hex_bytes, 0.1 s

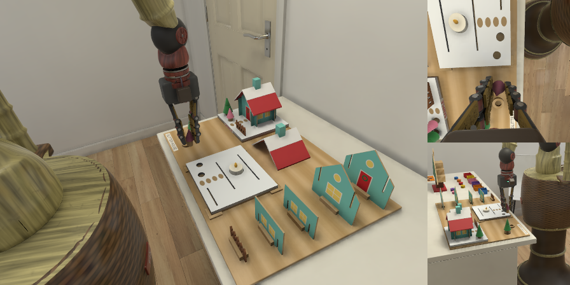R -115 385 605, -1 100 1, -92 0 -38, 23. Camera 475, -6 57 82, 99 11 0

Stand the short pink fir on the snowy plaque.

91181680C800800800DDB
